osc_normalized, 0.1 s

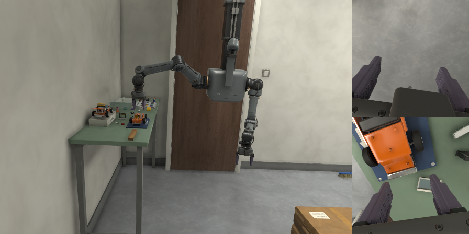R 339 -699 937, -7 3 -100, -7 -100 -3, 63. L 451 108 583, 0 0 -100, 0 -100 0, 94. Base. Camera 2078 -379 1325, -97 -2 -25, -3 100 5

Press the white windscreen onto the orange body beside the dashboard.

[-0.044, -0.067, 0.003, 0.026, 0.095, -0.139, -0.40, 0.000, 0.000, 0.000, 0.000, 0.000, 0.000, -1.00, 0.000, 0.000, 0.000]
